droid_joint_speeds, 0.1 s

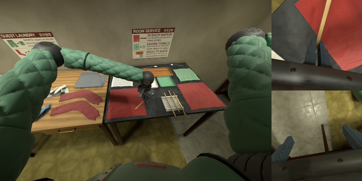R joints 98 31 80 124 81 92 25, 83 -797 1095, 0 0 -100, 0 100 0, 110. L joints 93 15 -108 115 85 -72 52, 564 -137 879, 0 -1 -100, 75 66 -1, 6. Torso joints 673. Base. Head -7 46. Camera 142 -16 1433, 69 -8 -72, -12 -99 0

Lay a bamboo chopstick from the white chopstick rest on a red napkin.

[0.01, 0.00, -0.04, -0.01, -0.02, 0.02, 0.00, 0.00, 0.06, 0.19, -0.08, 0.20, -0.05, 0.00, -0.56, 0.94, -0.018, 0.000, 0.000, 0.00, 0.00, 0.00]
